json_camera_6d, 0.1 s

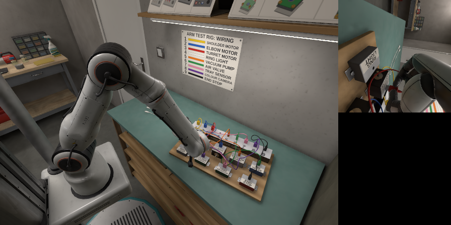R 119 98 939, 51 -2 86, -82 -30 48, 1, tips 25 50 155, 26 82 157, 9 64 88, -14 62 79, -32 59 72. Base. Camera 731, -7 -80 -60
{"arm": {"position": [0.119, 0.098, 0.939], "rotation": [-0.252, 0.953, 0.168, -0.824, -0.302, 0.478], "gripper": 0.001, "thumb": [0.025, 0.050, 0.155], "index": [0.026, 0.082, 0.157], "middle": [0.009, 0.064, 0.088], "ring": [-0.014, 0.062, 0.079], "little": [-0.032, 0.059, 0.072]}, "base": [0.000, 0.000, 0.000]}

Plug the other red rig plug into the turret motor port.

{"arm": {"position": [0.120, 0.099, 0.941], "rotation": [-0.252, 0.953, 0.168, -0.825, -0.302, 0.478], "gripper": 0.000, "thumb": [0.028, 0.067, 0.146], "index": [0.029, 0.066, 0.148], "middle": [0.009, 0.064, 0.089], "ring": [-0.015, 0.062, 0.079], "little": [-0.031, 0.059, 0.072]}, "base": [0.000, 0.000, 0.000]}
